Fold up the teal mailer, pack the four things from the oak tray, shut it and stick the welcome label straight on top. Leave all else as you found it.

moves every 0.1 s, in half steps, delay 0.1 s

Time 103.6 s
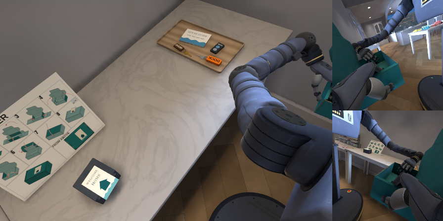C557 R673679329452584475417466545003t519536624i518555626m503552625r488549621l473550609e693645259 L624681365499587451432536564003t522459622i520440625m505442624r488441620l471440610e545644365

B529500500
B543500500
B553500500
B558500500
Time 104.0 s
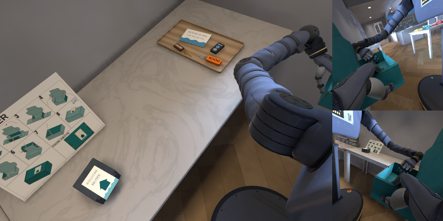C557 R681679340452584475417466545003t519536624i518555626m504552626r488549621l473550609e699645268 L631681376500587451432536564003t522459622i520440625m505442624r488441620l471440610e551644373

B558500500
B554500500
B546500500
B533500500
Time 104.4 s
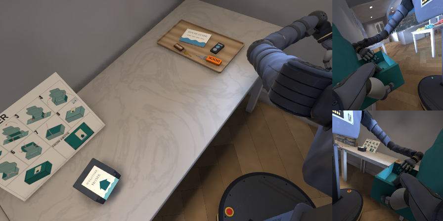C557 R696679360452584475417466545003t519536624i518555626m504552626r488549621l473550609e714645288 L646681396499587451432536564003t522459622i520440625m505442624r488441620l471440610e565644393

B518500500
B506500502
B502500506
B502500513
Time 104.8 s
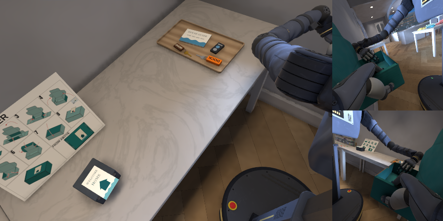C557 R700679365452584475417466545003t519536624i518555626m504552626r488549621l473550609e720645296 L650681402499587451432536564003t522459622i520440625m505442624r488441620l471440610e571644401

B505500520
Lt499481491i500513495m499501500l501499500 B508500526
R497502505 L500502502 B510500532
B512501539
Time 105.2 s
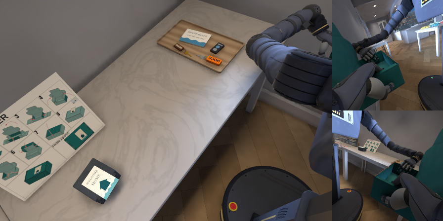C557 R696679374454584472415466540003t519536624i518555626m504552626r488549621l473550609e720645303 L644681407502587451428536560003t522459622i521440625m504442624r488441620l472439610e566644401

R494498501 L498500498 B513501545
B515501549
B516501554
B518501560
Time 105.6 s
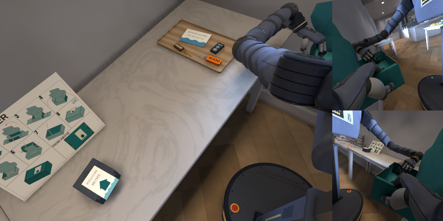C557 R685679391458584466410466527003t519536624i518555626m504552626r488549621l473550609e719645324 L629681416509587452421536549003t523459622i521440625m504442624r488441620l472439610e554644400

L500500498 B519501564
Ll499500500 B521501568
B522502573
B523502577
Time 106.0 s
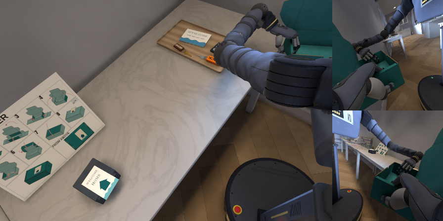C557 R666679412466584458406466509003t519536624i518555626m504552626r488549621l473550609e713645352 L606681426519587455412536533003t523459622i521440625m504442624r488441620l471439610e536644396

R494500501 B523502578
L500500498500498498500 B524502579
L500500498 B525502582
B525502584
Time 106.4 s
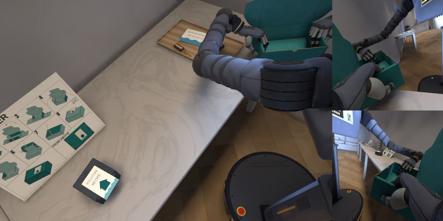C557 R638679433477584451407466487003t519536624i518555626m504552626r488549621l473550609e698645385 L577681433529587461407536510003t523459622i521440625m504442624r488441620l471438610e516644386

B525503586
B526503586
B526503584
B525502582
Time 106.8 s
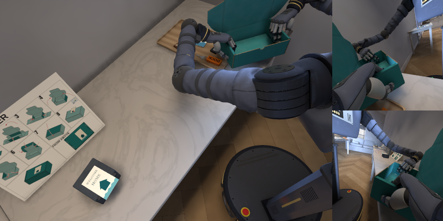C557 R603679448490584447413466463003t519536624i518555626m504552626r488549621l473550609e673645417 L544681431538587470408536486003t523459622i521440625m504442624r488441620l471438610e497644370

B525503582
B524503582
B524503580
B523502575
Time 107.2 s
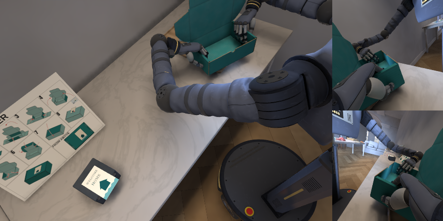C557 R567679453504584446425466443003t519536624i518555626m504552626r488549621l473550609e643645440 L514681422545587480414536463003t523459622i521440625m504442624r488441620l471438610e484644351

B522502572
L504500501 B521502570
B520502568
B518502563
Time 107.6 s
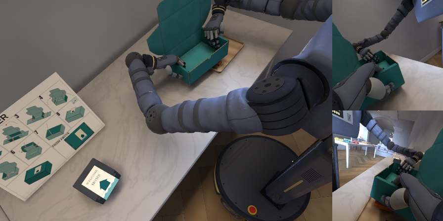C557 R536679450515584448440466428003t519536624i518555626m504552626r488549621l473550609e611645454 L490681408548587490424536446003t523459622i521440625m504442624r488441620l471438610e476644332

B517502558
B515502553
B514502547
B512502541
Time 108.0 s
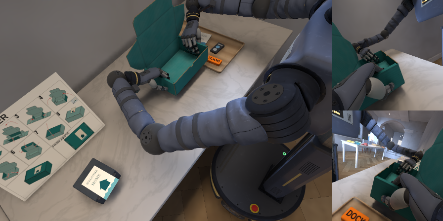C557 R512679442524584451453466419003t519536624i518555626m504552626r488549621l473550609e585645460 L474681393549587498434536434003t523459622i521440625m504442624r488441620l471438610e473644316

R502500498 L503500504 B510502535
B508502529
R502500500 Lt499480490m500500499l501501500 B507502524
B505501518
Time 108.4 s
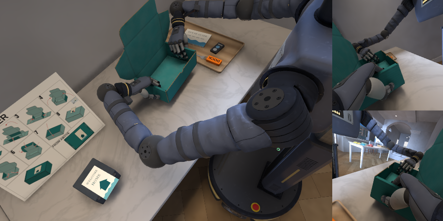C557 R499679436528584454461466414003t519536624i518555626m504552626r488549621l473550609e568645461 L466681384549587503441536427003t523459622i521440625m504442624r488441620l471438610e473644306

R500500500 L503500504 B503501511
hold
Lm501502500
hold
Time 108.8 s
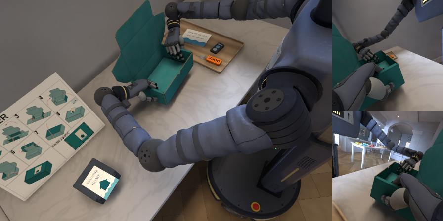C557 R496679435529584455463466413003t519536624i518555626m504552626r488549621l473550609e563645462 L464681382549587504443536426003t523459622i521440625m504442623r488441620l472439610e472644304

hold
hold
hold
hold
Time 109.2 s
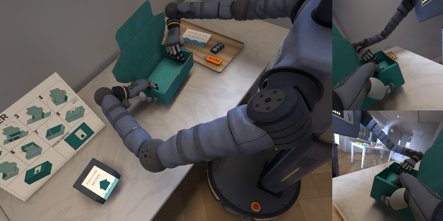C557 R496679435529584455463466413003t519536624i518555626m504552626r488549621l473550609e563645461 L464681382549587504443536426003t523459622i521440625m505443624r488441620l472439610e473644303

hold
R499520496 L500522502 B500500500
R499544496 L500544500
R499554496 L502556500
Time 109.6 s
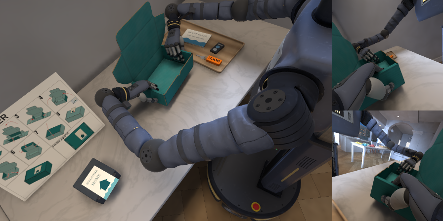C557 R496682435529584455463466413003t519536624i518555626m504552626r488549621l473550609e563645461 L464684382549587505443536426003t523459622i521440625m505443624r488441620l472439610e473644304

R498552498 L502552502
R499540496 L502540502
R499526496 L502526502
R499520496 L503520504
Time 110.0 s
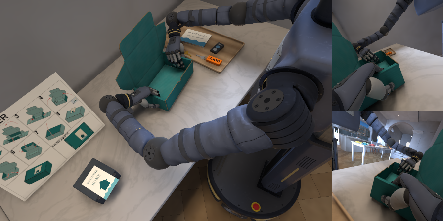C557 R495691435530584455463466413003t519536624i518555626m504552626r488549621l473550609e561648458 L464693382549587505443536426003t523459622i521440625m505443624r488441620l472439610e475648306

R499518496t496522492i502486495 L502518502t499484493i499510496m500500499
R499512496t498508498i501496499m500499500r500499500 L502514502t500494498i500503499m500500499
Rt500499500i499501500m500501500r500501500l500501500 L500510502500500498500t500501500i500499500m500499500r500499500l500499500
Rt500499500i499502500m500503500r500503500l500502500 Lt500502500i500497500m500498501r500497500l500497500
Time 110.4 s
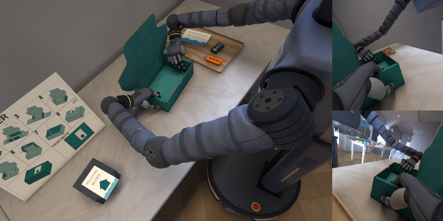C557 R496694435529584455464466413004t519535625i518556626m504552626r488549621l473550609e560648457 L464695382548588505442536426004t523461622i521440625m505443623r488441620l472439610e476648307

Rt500498500i499504500m500504500r500504500l500504500 Lt499502500i500496500m500496501r500496500
Rt499497499i499504499m500505500r500505500l500505500 L502506500t499503500i500496500m500495500r500495500l500497500
Rt497490499i500512499m500513500r500516501l499513500 Lt495509502i500495501m500493501r500494501l500495500
Rt495488499i502511500m500513500l499516501 Lt492512502m500494501r500495501l500494500
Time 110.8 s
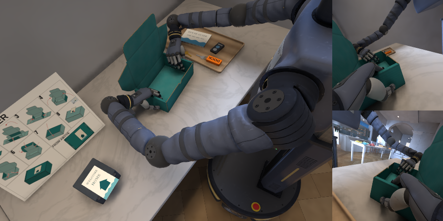C557 R495694434528584454464465414013t520531625i517559626m504557626r488554621l473554609e560648457 L464696382548587505443536426012t523464622i521436625m505438624r488436620l472436610e476648308

Rt496492500i502508500m500509500r500512500 Lt492510502i500497501m500495502l500493499
Rt498500500i503502500r500505500l500508500 Lt496505501i500498500r500498500l501493499
Ll501494499
Rt500503500
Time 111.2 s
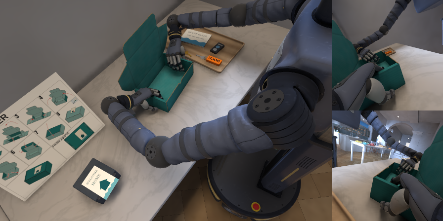C557 R495694434528584454464465414031t515523624i520569626m504568626r488568621l472570609e560649457 L464696382548587505443536426028t515475624i521432626m505432626r488432621l472427609e476649308

Ll501499500
hold
Ll500501500
R500498500500502498500 L502500498495498497500l500502500
R502478498505510495500 L504476499487494497500l500503500
R505454495513518493500 L506450499477488499500l499503501
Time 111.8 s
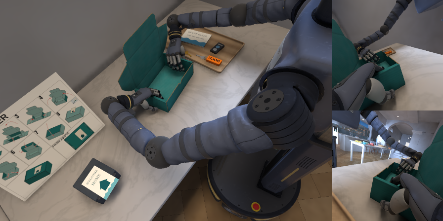C557 R495694434528584454462466414029t515525624i521569626m504568626r488569622l472571609e561649457 L465695382549587504444535425028t515475625i521432625m505432626r488431621l473426609e476649307

R511440494520520498500 L510432498479486506500e483470457
R515436493524518505500 L513430495483488518500
R514436491531512512500e556476542 L514432491492490530500l500501500
R517440494534508517500t500496500i500504500m500504500r500505500l500504500e551470540 L512436487498492539500t500503500i500496500m499496500r500496500l500497500
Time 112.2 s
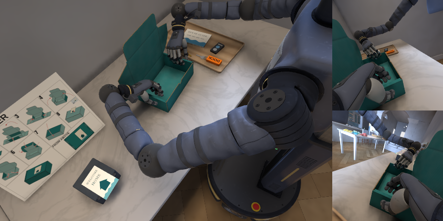C557 R497681433522591465451479416029t515525624i521569626m504568626r488569622l472571609e572648464 L466681381541591496449520416028t515475625i521432625m505432626r488431621l472429610e472643299

R522454518533506520500t500488500i500512500m500513500r500512500l500513500e549470537 L497440478502498538500t500512500i500488500m499487500r500488500l500488500
R526474548526504517500t500480500i500520500m500520500r500520500l500517500 L479444466503506534500i500488500r500488500l500488500
R529498582517502513500t500475500i500525500m500523500r500520501l500520497 L453450451504514530500t500509500
R533518608510500510500t500476499i500523499m500525499r500526500l501519494 L436458438505518525500
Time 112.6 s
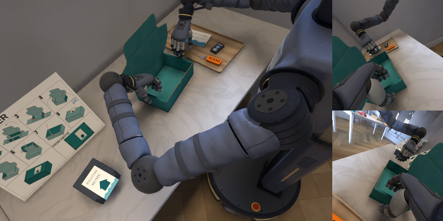C557 R502674440508599486449492414059t515510625i521584626m504584626r488584622l472586609e583642472 L463669375514599498445506417050t515485625i521420625m504420626r488420621l472417610e470636288

R536528621508500509500t500482498m500518499 L438464439506518519500
R538528623508500509500i500508498r500512499l500508496 L451472451503514514500
R539526620508500509500i500504499l499504498 L472482473502508508500
R537526621508502509500 L490494492
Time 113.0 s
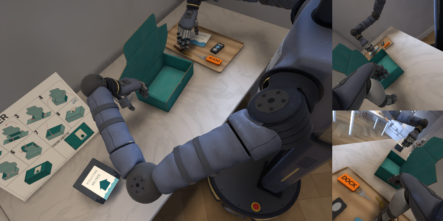C557 R509679466502600492449494414096t515489623i521604624m504606625r487606622l472602603e592639475 L451662364501600500436501423053t515488625i521419625m504419626r488419621l472417610e470630281

R534526613508502509500
R531522600508500507500
R519514559e499488504
R507504523
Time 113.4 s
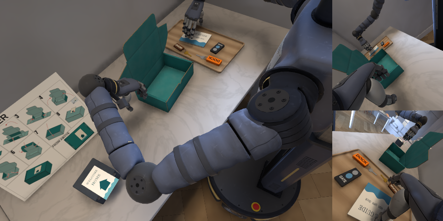C557 R516684489496600496449495414096t515488623i521606624m504606625r487607622l472604602e596637477 L450662364501600500435501424053t515488625i521419625m504419626r488419621l472416610e470629281

R501500504502500500500
hold
hold
hold
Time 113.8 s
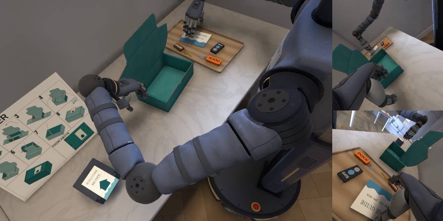C557 R516684490496600497449495414096t515488623i521606624m504606625r487607622l472604602e595636477 L450662364501600500435501424053t515488625i521419625m504419626r488419621l472416610e470629281

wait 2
R502498498 L502498498
hold
L502498500
hold
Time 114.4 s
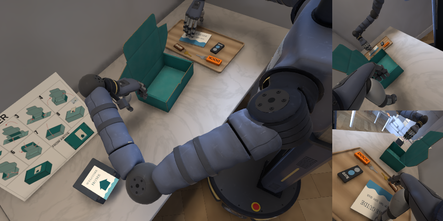C557 R516684490496600497449495414096t515488623i521606624m504606625r487607622l472604602e596636477 L451662363501600500435501424053t515488625i521419625m504419626r488419621l472416610e470629281

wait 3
Rt500496499i500505498m500503499
Rt500488495i500513493m500510496r500505497l500503498
Rt500482489i500519488m500518489r500514491l499509494
Rt501482487i500517487m500518487r500517489l499513490
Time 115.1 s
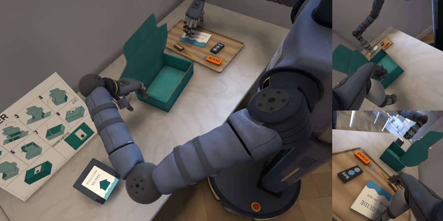C557 R516684490496600497449495414096t515483621i521611622m504609624r487608621l472605602e596636477 L451662364501600500435501424053t515488625i521419625m504419626r488419621l472416610e470629281

Rt500487489i500512490m500511491r500517487l498518483
Ri500507494m500508493
Rt498497497i500503497r500507494
Rt497499498r500503497l499503496
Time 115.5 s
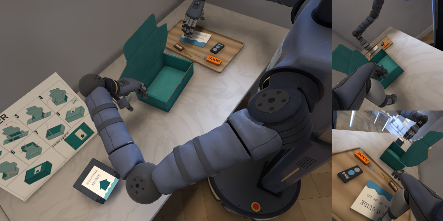C557 R516684490496600497449495414096t515464608i521629609m504627611r487628607l470622587e596636477 L451662364501600500435501424053t515488625i521419625m504419626r488419621l472416610e470629281

R500502500t500504503i500492506m500494505r500494505l502495505
R500512500t501512509i500488510m500488510r500488510
R500524500l501495506
R500528500t501508506m500494504r500494504l500497503
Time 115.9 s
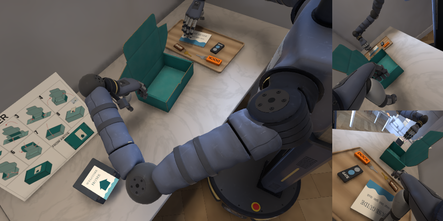C557 R516685490496600497449495414096t514468610i521623613m504624614r487625610l472618591e596636477 L451662364501600500435501424053t515488625i521419625m504419626r488419621l472416610e470629281

R498528500t501500501i500497501m500499500r500498501
R498528500t500501500i500495502m500498500
R500530500t500499499i501500500m500500501
R500536500t500501501m500500501
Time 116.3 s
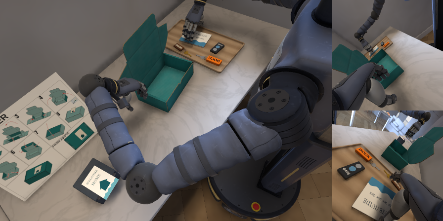C557 R516691490496600497449495414096t516475616i521616618m504618618r487619614l472615594e594638476 L451662364501600500435501424053t515488625i521419625m504419626r488419621l472416610e470629281

R500542498t500503501i500499500m500499501
R500536498t500501501i500501500m500499500
R500524500
R500510500i500502499m500501499
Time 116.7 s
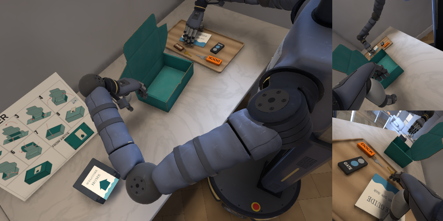C557 R516699490496600497449495414096t515477617i521616618m504617619r487619614l472615594e593641474 L451662364501600500435501424053t515488625i521419625m504419626r488419621l472416610e470629281

Rm500501500
hold
Rt500504502i500494504m500495503r500495503l500495504
Rt500513507i500488507m500487507r500488507l500489508
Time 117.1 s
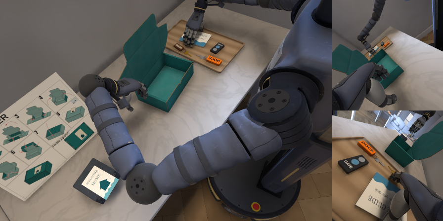C557 R516700490496600498449496414096t515476617i521617617m504618619r487618615l472615595e592642474 L451662363501600500435501424053t515488625i521419625m504419626r488419621l472416610e470629281

Ri500487507m500487506r500488506l500489508
Ri500486505m500488504r500489504l500491506
Rt500516504i500489502m500487502r500489501l501491505
Rt500514504m500488501r500494501
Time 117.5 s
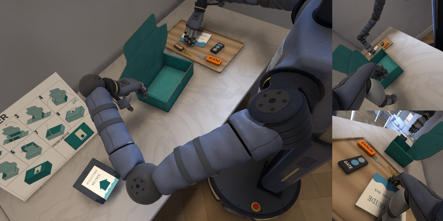C557 R516700490496600498449496414096t515482621i521602625m504607624r487604621l472602604e593641474 L451661363501600501435501424053t515488625i521419625m504419626r488419621l472416610e470629281

Rt500504502i500500501m500493501r500494500
Rt500502501m500493501r500500501
Rt500506502i500494501m500498501r500499500l500498501
Rt500513504i499489501m500497501r500499500
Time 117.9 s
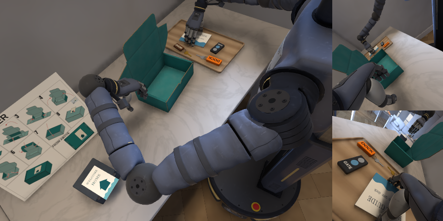C557 R516699490495600497449495414096t515482621i521602625m504602625r487601622l473597606e593641474 L451662363501600500435501424053t515488625i521419625m504419626r488419621l472416610e470629281

Rt500520505i499488501m500495501r500498500
Rt500522505i499488501r500497501
Rt500522505i500489501m500494501
hold
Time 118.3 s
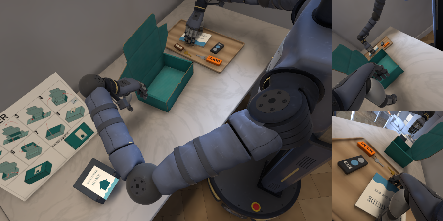C557 R516699490495600498449496414096t515484621i521600625m504602625r487601622l473595607e593641474 L451661363501600500435501424053t515488625i521419625m504419626r488419621l472416610e470629281

Ri500488502
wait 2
R500506500
R500504502
R500502502
R502500500
R502498500
R500494500
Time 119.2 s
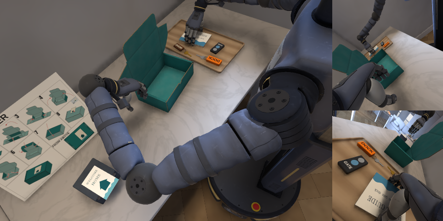C557 R516699490496600498449496414096t515484622i521600625m504601625r487601622l473595607e593641474 L451662363501600500435501424053t515488625i521419625m504419626r488419621l472416610e470629281

R500484500
R500472500
R500452500
R501436496
